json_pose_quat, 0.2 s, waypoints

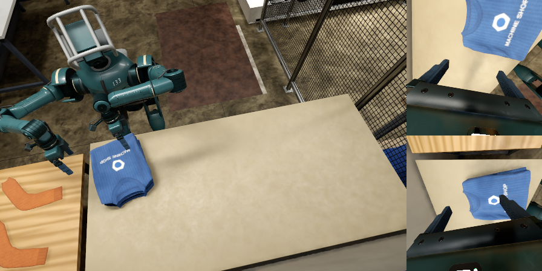R 484 -163 1133, 28 8 -96, -92 -25 -29, 110. L 414 82 1133, 29 8 -95, -92 -25 -30, 110. Base. Camera 905 404 2015, -44 3 -90, 16 99 -5
{"right": {"position": [0.484, -0.163, 1.133], "rotation": [0.118, -0.786, 0.600, -0.090], "gripper": 0.110}, "left": {"position": [0.414, 0.082, 1.133], "rotation": [0.121, -0.785, 0.601, -0.092], "gripper": 0.110}, "base": [0.000, 0.000, 0.000]}

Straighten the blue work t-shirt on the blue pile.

{"done": true}
